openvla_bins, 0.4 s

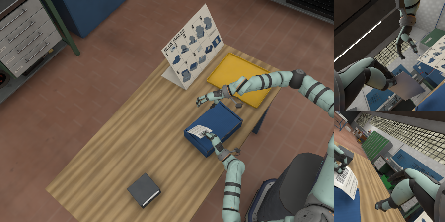R 185 -26 1369, -38 52 76, -92 -15 -35, 59, tips 13 4 105, 18 75 106, 3 76 105. L 187 110 1354, -57 -41 71, 33 68 66, 0, tips 13 -33 104, 19 -40 105, 4 -44 104. Base. Camera 1423, -10 -48 -87

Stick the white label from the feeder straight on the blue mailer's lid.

117 124 124 136 122 127 188 128 128 128 128 128 128 128 128 128 164 92 145 130 126 127 1 128 128 128 128 128 128 128 128 128 128 128 128
